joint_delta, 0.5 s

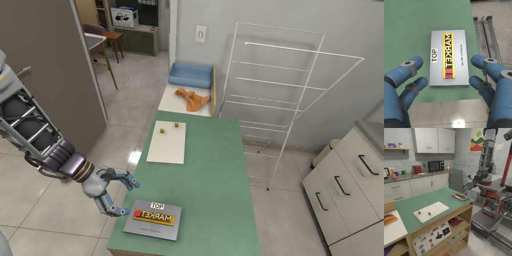R joints -23 30 138 125 -47 76, 560 -27 146, -2 -66 -75, -100 4 -1, 70, tips 18 -44 147, 18 42 148, -18 42 148, -18 -42 148. Torso joints 505. Base. Camera 298 -204 730, 74 0 -68, 9 -99 10

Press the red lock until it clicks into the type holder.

R481458489554463448509t500497500i500506500m500505499r500495499
